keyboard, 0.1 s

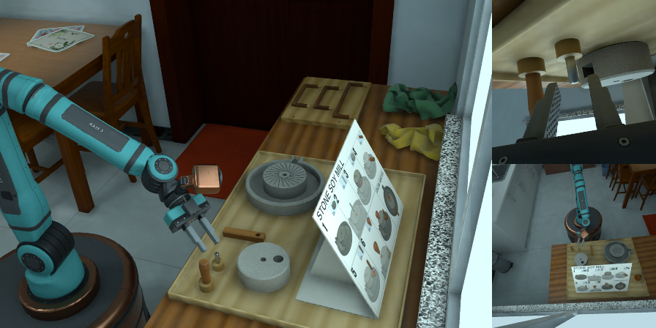R -156 910 1008, 55 58 -60, 74 0 68, 31. Camera 1759, -4 56 83, 100 7 0

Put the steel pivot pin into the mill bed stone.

> d4 f4 s5 x7
